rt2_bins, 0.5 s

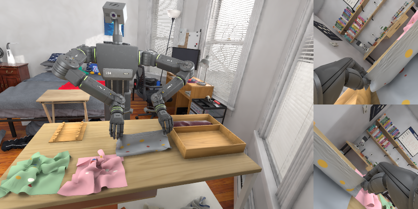R 589 -7 72, 46 -6 -89, 89 4 46, 0, tips 14 41 103, 19 45 106, 4 36 103, -11 38 102, -24 40 92. L 573 222 73, 45 12 -88, -89 0 -45, 0, tips 11 -38 104, 19 -41 105, 3 -39 105, -11 -38 102, -23 -40 92. Base. Camera 1227 -29 499, -89 26 -37, 25 96 8

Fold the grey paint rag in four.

0 109 128 111 127 122 131 255 128 128 128 128 128 128 128 128 128 128 128 128 128 128 128 108 127 111 131 122 130 255 128 128 128 128 128 128 128 128 128 128 128 128 128 128 128 128 128 128
